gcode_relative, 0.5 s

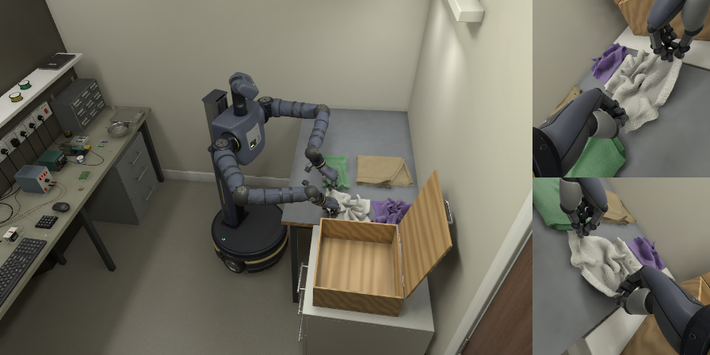R 649 -188 65, 0 0 -100, 62 78 0, 0, tips 15 46 124, 20 62 125, 3 61 125, -13 56 122, -28 58 109. L 580 -21 65, 0 0 -100, -100 -6 0, 0, tips 16 -52 119, 22 -55 126, 4 -54 126, -13 -47 122, -27 -49 110. Base. Camera 1132 -1450 1517, -41 62 -67, 86 50 -7

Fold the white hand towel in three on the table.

T1 G91 G1 X3.9 Y1.9 Z35.0 A0.7 B-1.7 C-1.3 S0.0
T2 G91 G1 X-1.7 Y14.1 Z36.3 A1.2 B-1.9 C-4.1 S0.0
